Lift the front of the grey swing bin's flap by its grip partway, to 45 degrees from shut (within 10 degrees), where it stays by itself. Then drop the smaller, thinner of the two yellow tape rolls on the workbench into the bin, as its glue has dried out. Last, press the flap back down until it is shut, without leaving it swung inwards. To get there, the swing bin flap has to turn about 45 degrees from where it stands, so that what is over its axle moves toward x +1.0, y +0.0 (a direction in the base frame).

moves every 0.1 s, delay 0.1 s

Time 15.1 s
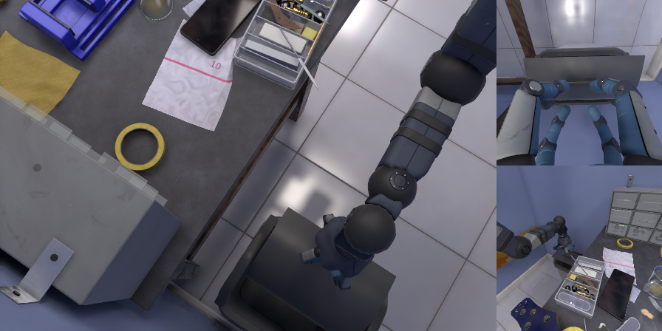C578 R539736259494599489518490402048t500468647i532500647m500532646r468500646e577677323

R472455512492512505500
R470456512491513505500
R469456513491513506500
R469456513491512506500
R470456513491512506500
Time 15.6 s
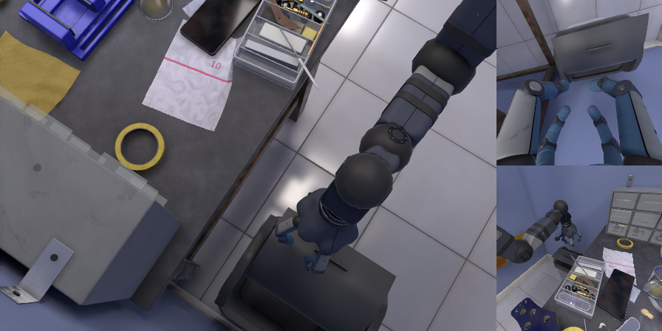C578 R524712265481595476499476403048t500468647i532500647m500532646r468500646e574678328

R469457513491513505500
R468459514491514504500
R468465516492516503500
R469472518494517501500
R471481519496517499500
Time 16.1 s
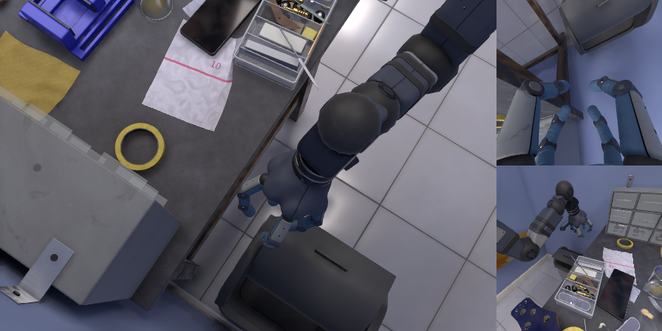C578 R507690272467588467478459412048t500468647i532500647m500532646r468500646e567676328

R472487519497517497500
R474494519497517495500
R475497519498517494500
R476498520498517494500
R476498520498518494500
